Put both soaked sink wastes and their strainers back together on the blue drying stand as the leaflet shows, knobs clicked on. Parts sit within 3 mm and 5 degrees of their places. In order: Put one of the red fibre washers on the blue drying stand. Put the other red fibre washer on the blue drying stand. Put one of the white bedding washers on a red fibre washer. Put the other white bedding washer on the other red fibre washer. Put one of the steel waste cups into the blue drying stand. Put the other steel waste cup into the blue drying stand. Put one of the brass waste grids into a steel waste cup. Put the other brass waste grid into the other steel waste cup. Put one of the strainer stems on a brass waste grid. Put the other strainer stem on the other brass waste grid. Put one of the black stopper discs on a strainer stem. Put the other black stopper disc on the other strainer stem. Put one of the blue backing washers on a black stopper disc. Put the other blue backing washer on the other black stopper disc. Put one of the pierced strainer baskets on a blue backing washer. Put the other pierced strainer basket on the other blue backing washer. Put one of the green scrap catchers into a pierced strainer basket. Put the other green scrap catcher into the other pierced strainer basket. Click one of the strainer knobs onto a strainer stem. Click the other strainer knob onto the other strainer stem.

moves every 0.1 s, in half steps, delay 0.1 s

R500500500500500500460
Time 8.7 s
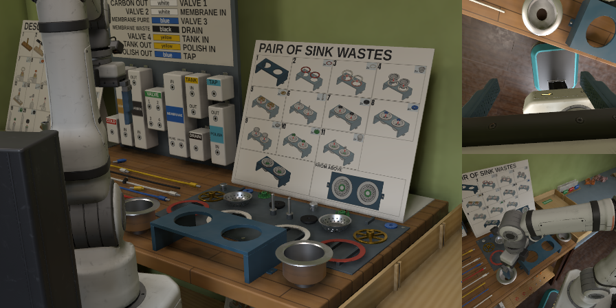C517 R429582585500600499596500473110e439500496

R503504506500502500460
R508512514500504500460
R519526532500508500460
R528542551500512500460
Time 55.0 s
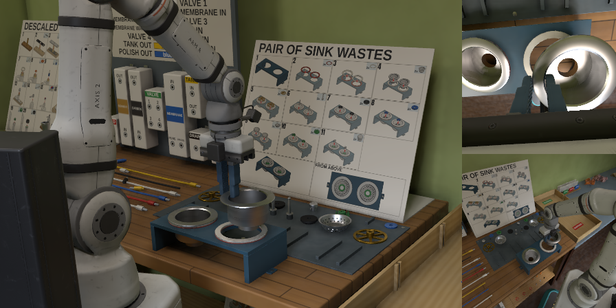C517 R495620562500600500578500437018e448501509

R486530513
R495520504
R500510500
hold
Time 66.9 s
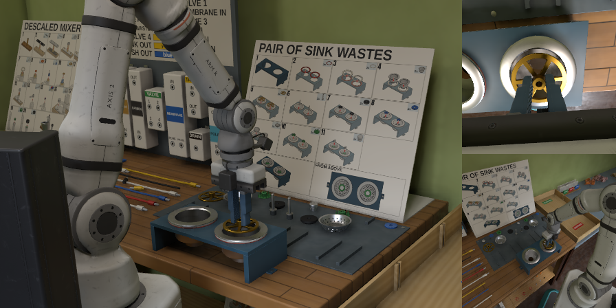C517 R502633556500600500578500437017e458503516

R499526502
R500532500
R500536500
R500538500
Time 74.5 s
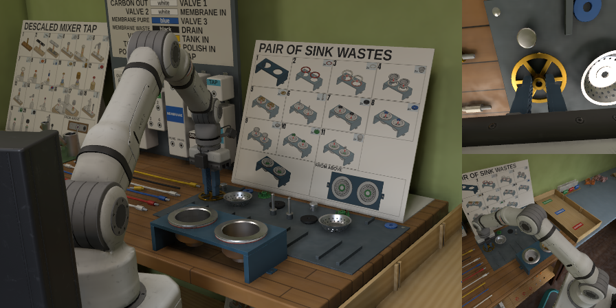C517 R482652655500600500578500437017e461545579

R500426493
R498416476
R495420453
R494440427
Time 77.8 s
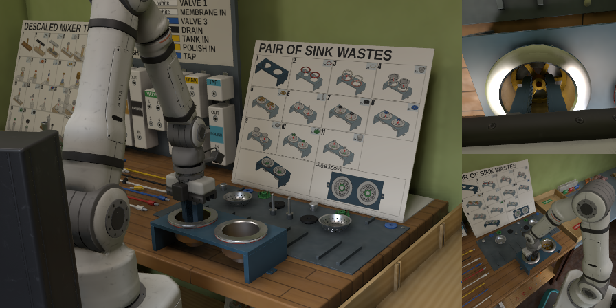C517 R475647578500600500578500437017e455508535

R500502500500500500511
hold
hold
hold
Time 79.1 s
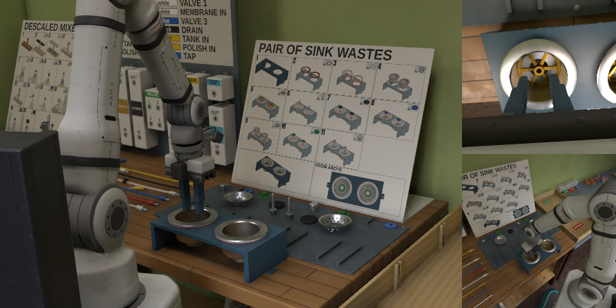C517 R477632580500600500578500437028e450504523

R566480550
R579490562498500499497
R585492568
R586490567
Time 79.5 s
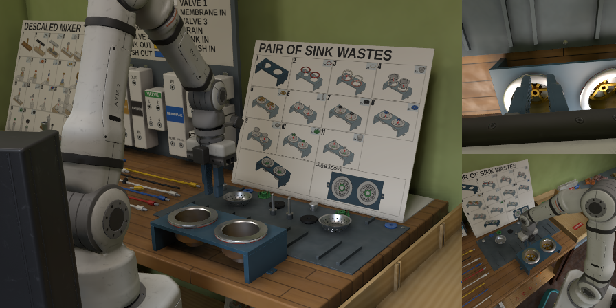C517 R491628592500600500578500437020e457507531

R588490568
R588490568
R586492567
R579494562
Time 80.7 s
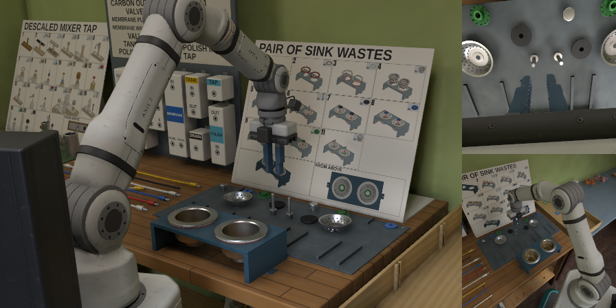C517 R524627617500600500578500437020e476523551

R500500500
R500502500
R499508502
R496520502
R494538506
R493554508
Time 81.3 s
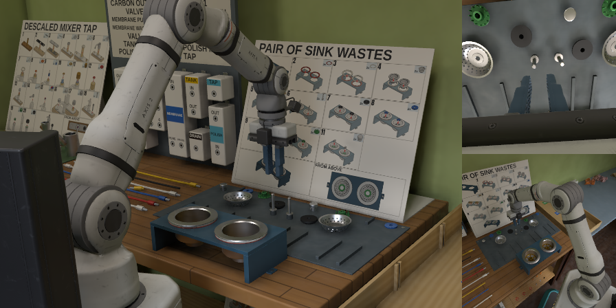C517 R523630618500600500578500437020e477525552

R493560508
R495558504
R498550503
R500542500
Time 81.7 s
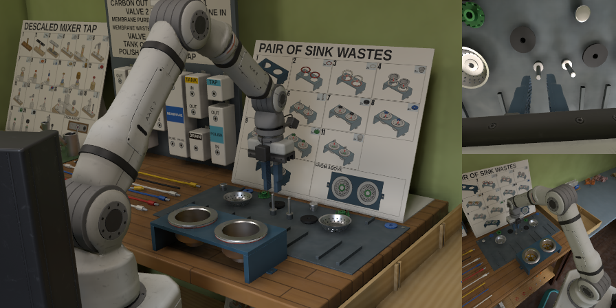C517 R522640619500600500578499437020e479528556

R500530500
R501518498
R500508500
hold
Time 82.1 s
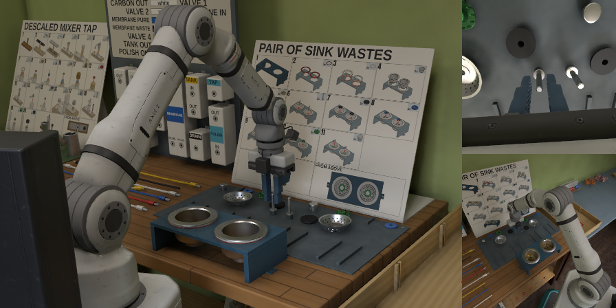C517 R522647619500600500578500437020e480531558

hold
R500498500500500500492
hold
hold
R500500500500500500493
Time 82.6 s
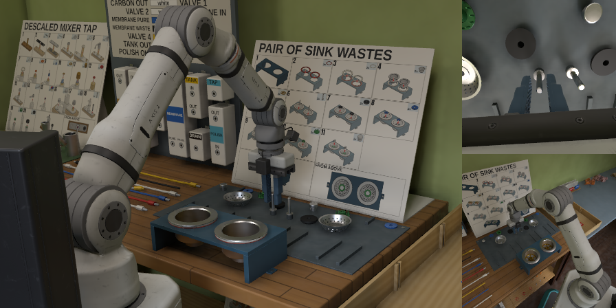C517 R522647619500600500578500437017e480531558

R501500498500500500495
hold
R500500500500500500497
hold
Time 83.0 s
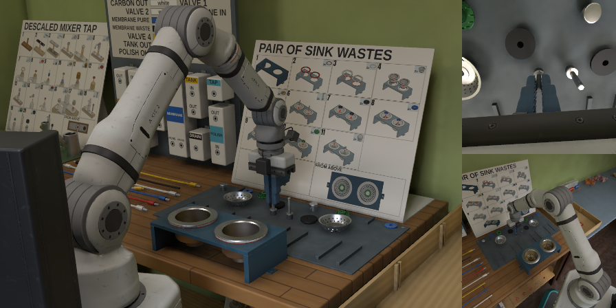C517 R522647619500600500578500437007e480531558

hold
hold
R498486499
R499470497
R496440495
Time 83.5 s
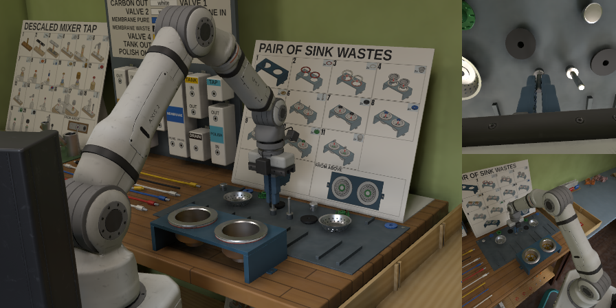C517 R522646619500600500578500437007e480530557

R492418490
R474410478
R455422462
R435448446
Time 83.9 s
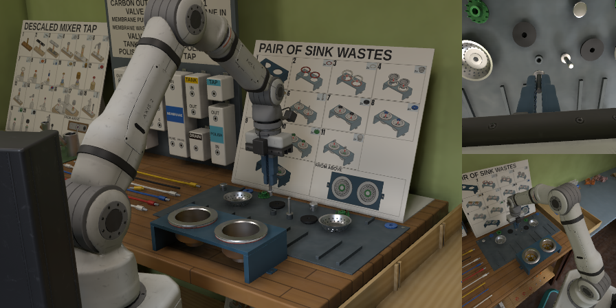C517 R520632617501600500578500437007e475524552

R420470435
R411488427
R410496424
R410500424
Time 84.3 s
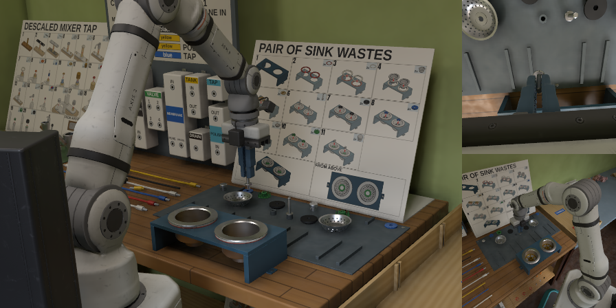C517 R505624604501600500578499437007e464512539

R410500424
R414500429
R424502435
R440512449
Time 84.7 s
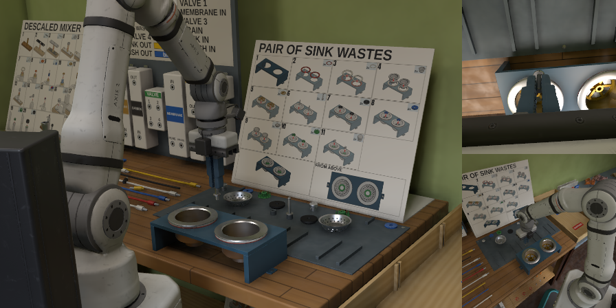C517 R485625587501600500578499437007e452504523

R457524463
R474536480
R489544491
R497538498
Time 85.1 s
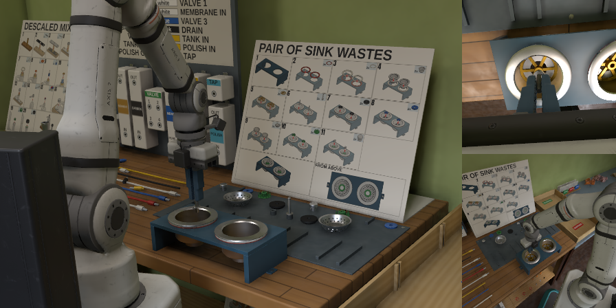C517 R477629581501600500578499437007e450503522

R498526499
R498512499502500501500
hold
hold
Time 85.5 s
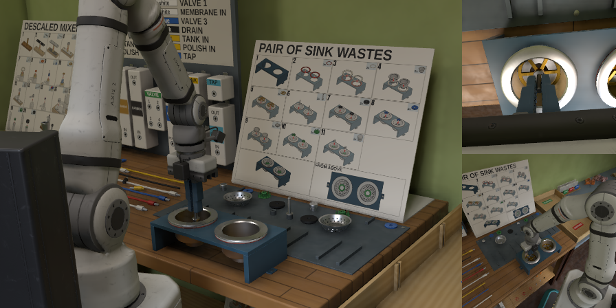C517 R477635580500600500578500437007e452505526

hold
hold
R498502496
R494502494
R495502493
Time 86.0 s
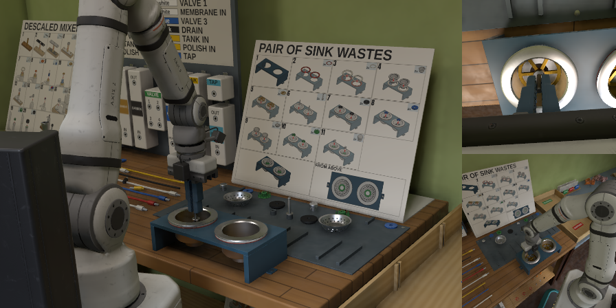C517 R476635580500600500578500437007e451504526

R495502493
R495502493
R496504495
R497508498
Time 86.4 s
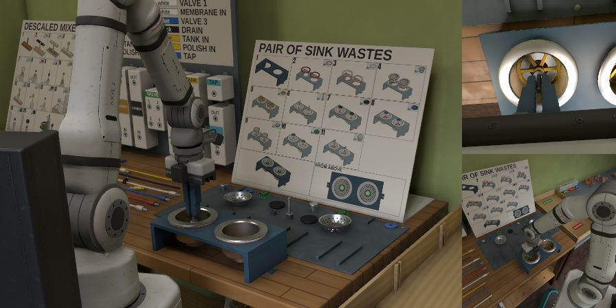C517 R475636578500600500578500437007e451504525

R500510500
R500510500
R500508500
R500510500
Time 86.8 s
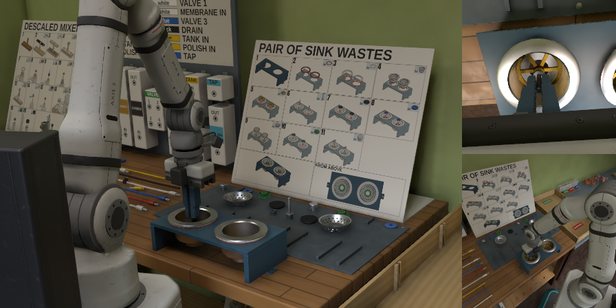C517 R475638578500600500578500437007e452505527

R500510500
R501510498
R501506498
hold
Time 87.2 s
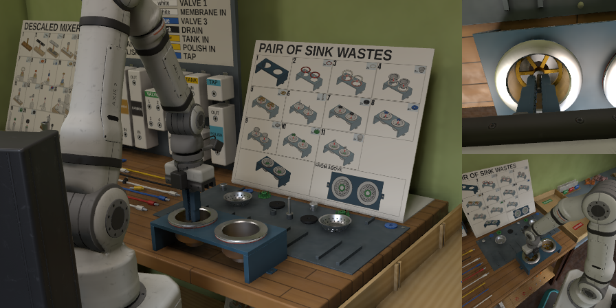C517 R475640578500600500578500437007e453505528

R500500500500500500513
hold
hold
hold
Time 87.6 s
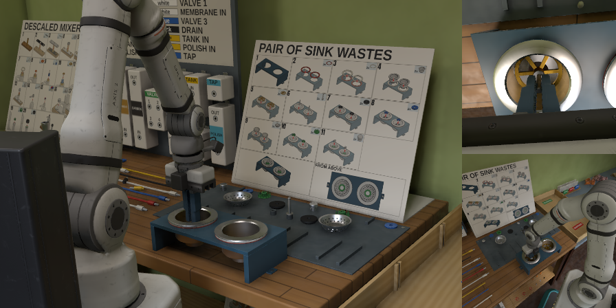C517 R475640578500600500578500437015e453505528

hold
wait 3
R500488500
R500474500
R502454501
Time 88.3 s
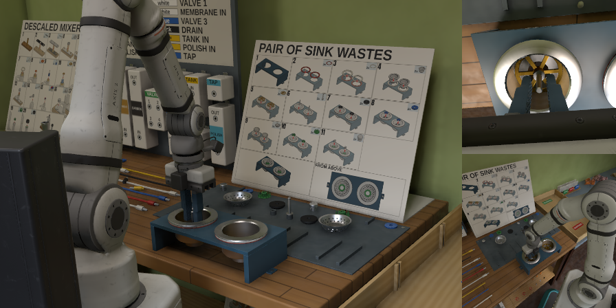C517 R475638578500600500578500437020e452505526

R509442505
R528450516
R550470529
R574490543
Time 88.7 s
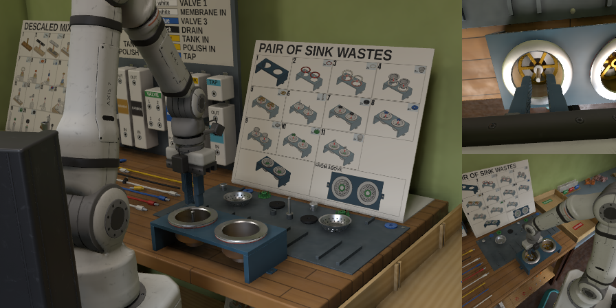C517 R479628580500600501578500437020e451504522

R591498551
R598500555
R598500555
R597500556
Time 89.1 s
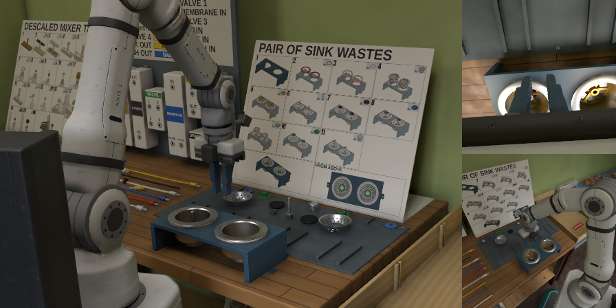C517 R494628589499600500578500437020e458507530

R598500555
R598500555
R596502554
R588510551
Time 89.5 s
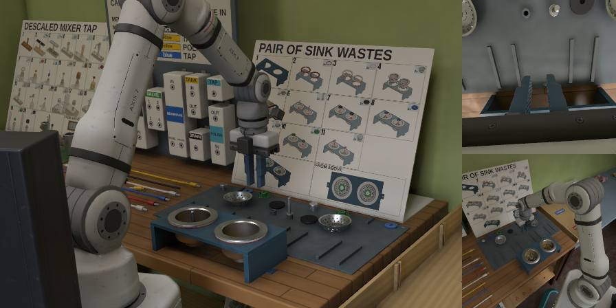C517 R514628601499600500578501437020e470514540

R576522544
R556534531
R536538518
R516532509
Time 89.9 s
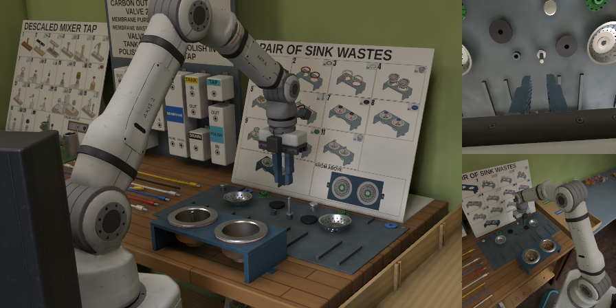C517 R531633610499600500578500437020e482525550

R504522505
R500512500
hold
hold
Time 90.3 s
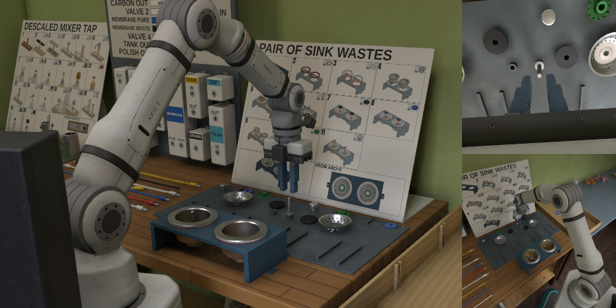C517 R532637611500600500578500437020e483527551

hold
hold
R500506500
R500514500
R500526500
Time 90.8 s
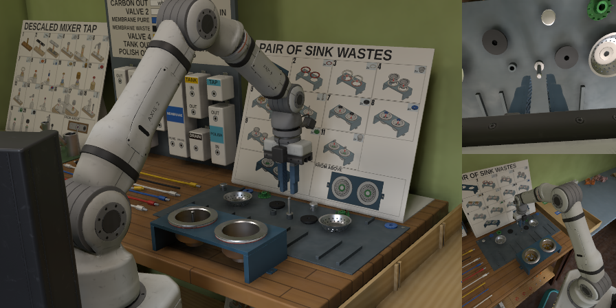C517 R532638611500600500578500437020e483527551

R500536500
R500538500
R500532500
R500520500
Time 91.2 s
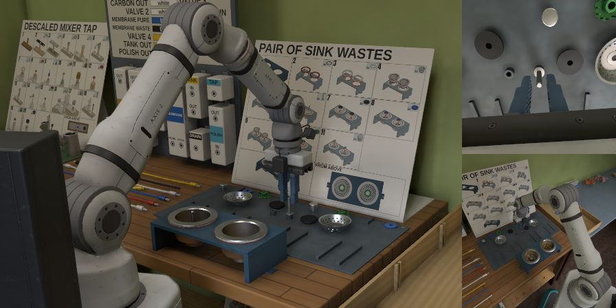C517 R532645611500600500578500437020e485530554

R498514499
hold
R500502500
hold
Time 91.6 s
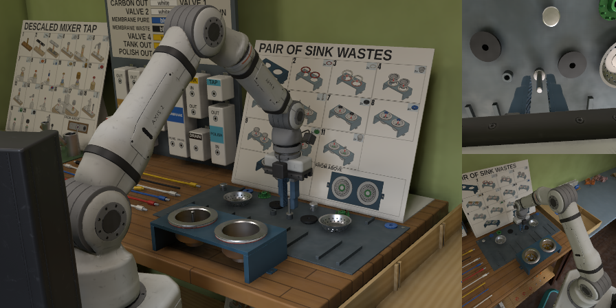C517 R532647611500600500578500437020e485531554

R500500500500500500492
hold
hold
R500498500500500500494
R500498500500500500495
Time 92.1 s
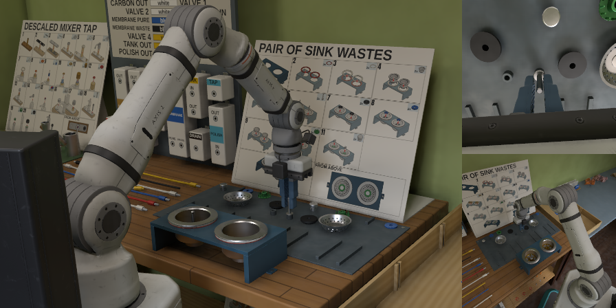C517 R532647611500600500578500437008e485531554

R500498500500500500497
hold
R500500500500500500497
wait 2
R500486500
R499468497
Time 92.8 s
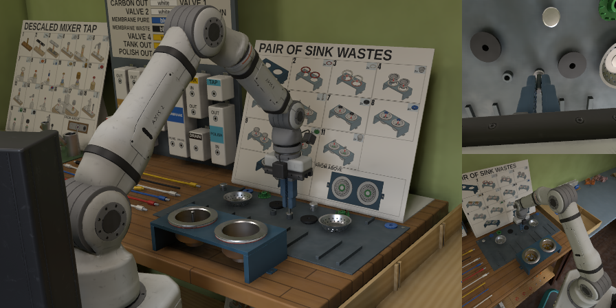C517 R532647611500600500578500437007e485531554

R499438495
R494420487
R485412470
R472422449
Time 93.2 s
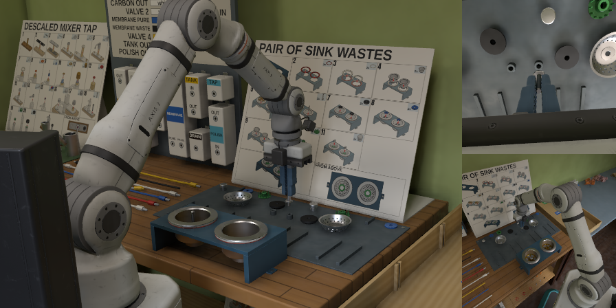C517 R531637610500600500578500437007e482526550

R460446426
R449472408
R444490398
R443496395
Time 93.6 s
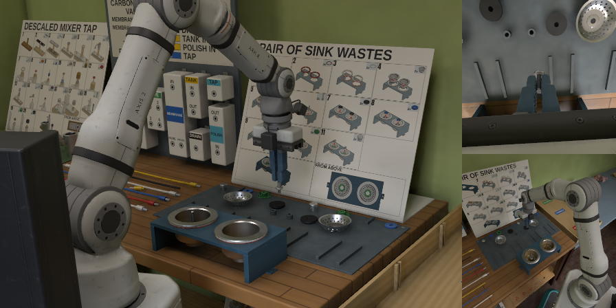C517 R523625594500600501578500437007e471512534

R443498395
R445500396
R448500403
R454502413
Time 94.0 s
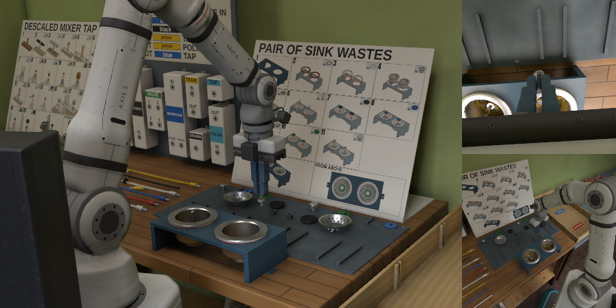C517 R513625575500600501578500437007e463506523

R462510429
R472522449
R485536470
R494546487
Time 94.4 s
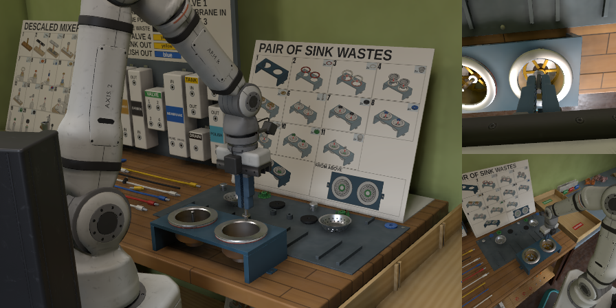C517 R504628559500600501578500437007e457503515

R499540497
R500526500
R500510500
hold
